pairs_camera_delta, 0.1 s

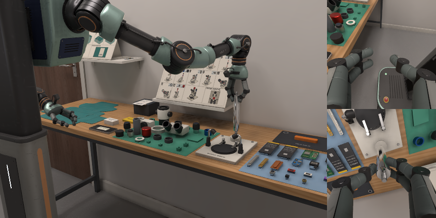R 318 -45 1328, 2 96 29, -62 -21 75, 13, tips 0 -15 144, 12 15 146, -12 16 146. L -432 64 1420, 79 54 -29, -48 25 -84, 30, tips 0 24 145, 12 -23 146, -12 -23 146. Base. Camera 532, -3 -96 -27

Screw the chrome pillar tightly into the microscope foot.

R: position x=+1 y=+6 z=+0 rotation rx=+0.7 ry=-0.1 rz=+0.1 grip=-13 thumb thumb_x=+0 thumb_y=+33 thumb_z=-20 index index_x=+0 index_y=-27 index_z=-14 middle middle_x=+0 middle_y=-28 middle_z=-14 | L: position x=+0 y=+0 z=+0 rotation rx=+0.0 ry=+0.0 rz=-0.1 grip=-1 thumb thumb_x=+0 thumb_y=+0 thumb_z=+0 index index_x=+0 index_y=+0 index_z=+0 middle middle_x=+0 middle_y=+0 middle_z=+0 | base forward=+0 left=+0 turn_left=+0.0
